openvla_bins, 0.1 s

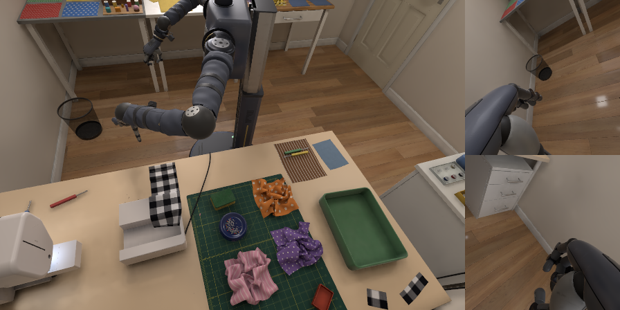R -449 -522 1320, -8 59 81, -78 47 -41, 15, tips 17 26 106, 18 68 108, 7 44 75, -10 40 66, -21 39 59. L -431 -106 993, -8 58 81, 62 66 -42, 96, tips 15 12 123, 21 -106 124, 4 -106 125, -13 -107 122, -28 -104 102. Base. Camera 1677, 8 -58 -81

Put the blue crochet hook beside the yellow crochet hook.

128 128 128 128 128 128 42 128 128 128 128 128 128 128 128 128 128 128 128 128 128 128 128 128 128 128 128 128 255 128 128 128 128 128 128 128 128 128 128 128 128 128 128 128 142 128 138
